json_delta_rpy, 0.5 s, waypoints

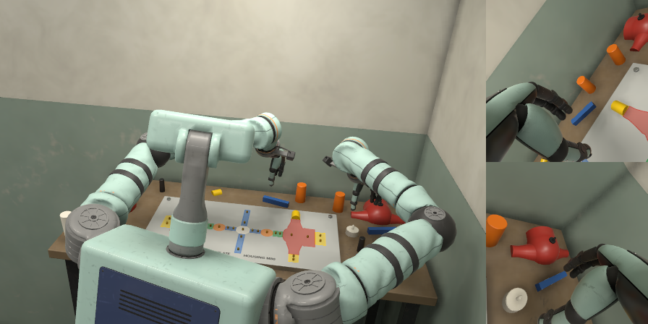R 653 -247 113, -1 0 -100, 81 -59 -1, 63, tips 13 1 105, 18 77 106, 4 77 105. L 593 -4 164, 1 0 -100, -100 -2 -1, 46, tips 12 -10 105, 17 -68 106, 3 -69 105. Base. Camera -455 -324 760, 83 33 -45, 39 -92 4

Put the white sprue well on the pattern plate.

{"right": {"position": {"x": 9.3, "y": 19.4, "z": -61.3}, "rotation": {"roll": -0.1, "pitch": -0.1, "yaw": -8.5}, "grip": 0.77, "thumb": {"thumb_x": 0.1, "thumb_y": -0.4, "thumb_z": -0.4}, "index": {"index_x": 0.0, "index_y": 0.1, "index_z": -0.3}, "middle": {"middle_x": -0.1, "middle_y": 0.3, "middle_z": 0.0}}, "left": {"position": {"x": -2.9, "y": 2.6, "z": 5.3}, "rotation": {"roll": 0.2, "pitch": 0.3, "yaw": 0.0}, "thumb": {"thumb_x": 0.2, "thumb_y": -0.9, "thumb_z": 0.0}, "index": {"index_x": 0.0, "index_y": -0.2, "index_z": 0.0}}, "base": {"forward": 0.9, "left": -0.4, "turn_left": 0.0}}
